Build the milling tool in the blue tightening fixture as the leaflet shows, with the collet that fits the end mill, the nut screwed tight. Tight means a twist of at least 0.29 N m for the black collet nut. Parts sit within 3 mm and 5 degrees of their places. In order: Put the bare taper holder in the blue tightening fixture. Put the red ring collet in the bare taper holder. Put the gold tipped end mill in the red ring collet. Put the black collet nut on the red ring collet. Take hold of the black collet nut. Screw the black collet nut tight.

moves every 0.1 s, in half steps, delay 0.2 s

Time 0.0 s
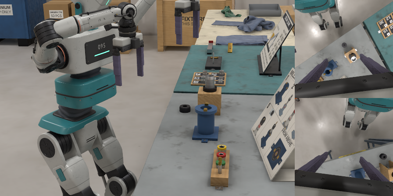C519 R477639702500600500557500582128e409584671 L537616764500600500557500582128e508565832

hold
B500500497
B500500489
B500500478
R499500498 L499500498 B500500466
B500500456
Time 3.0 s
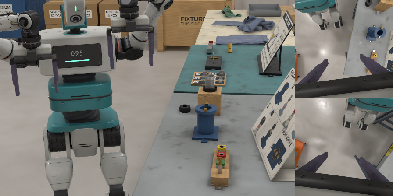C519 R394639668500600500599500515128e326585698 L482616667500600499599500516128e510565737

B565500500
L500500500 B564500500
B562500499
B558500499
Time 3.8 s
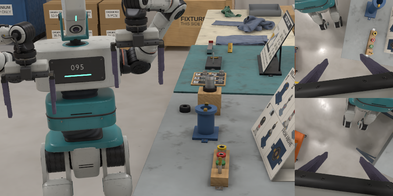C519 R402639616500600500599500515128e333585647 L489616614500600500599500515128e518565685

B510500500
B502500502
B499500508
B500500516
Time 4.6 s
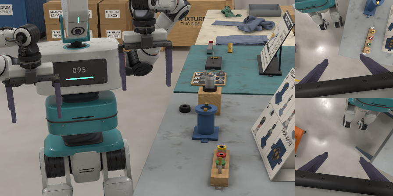C519 R409639607500600500598500520128e338585633 L496616611500600500598500520128e521565679

B500500550
B500500556
B500500562
L502500499 B500500566
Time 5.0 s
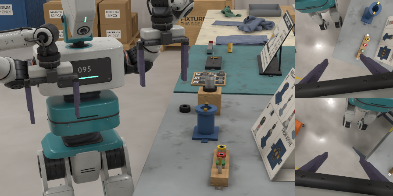C519 R425639606500600500594500534128e350584622 L511616622500600500594500534128e525565692

B500500570
L501500502 B500500574
B500500578
B500500580
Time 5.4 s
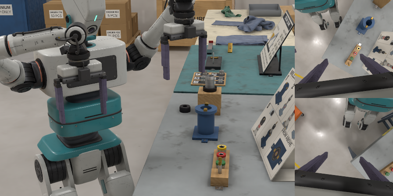C519 R448639608500600500585500553128e371584609 L528616642500600500585500553128e528565712

B500500581
B500500582
B500500583
R501500502 B500500583
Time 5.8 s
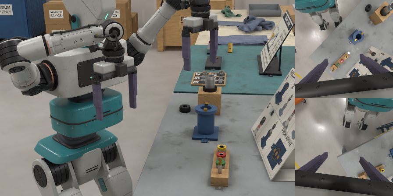C519 R473639617500600500570500572128e398584599 L543616669500600500570500572128e526565737

B500500582
B500500580
B500500578
B500500575
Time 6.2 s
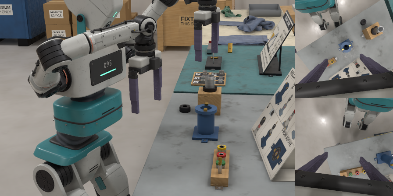C519 R497639633500600500549500587128e429584596 L551616701500600500549500587128e518565762

B500500572
B500500567
B500500563
R499500498 B500500558
